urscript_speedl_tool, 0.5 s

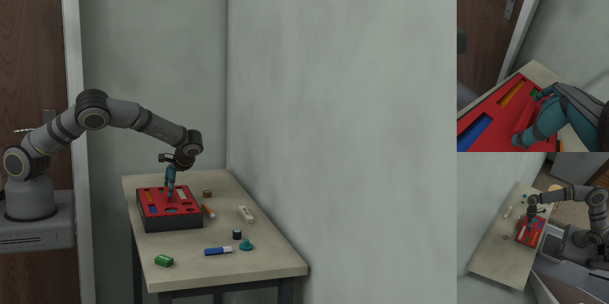R -183 621 1720, -24 97 -6, -24 0 97, 47, tips 12 -2 104, 12 78 105, 6 38 53. Base. Camera 703, 0 28 96, 100 -1 0

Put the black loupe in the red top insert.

speedl(in_tool([0.006, 0.000, -0.032, 0.00, 0.00, 0.00]), a=5)
rq_move(90)
set_thumb([0.002, -0.006, 0.000])
set_index([0.000, 0.013, 0.000])
set_middle([0.000, -0.003, 0.015])
set_base([0.000, 0.000, 0.000])
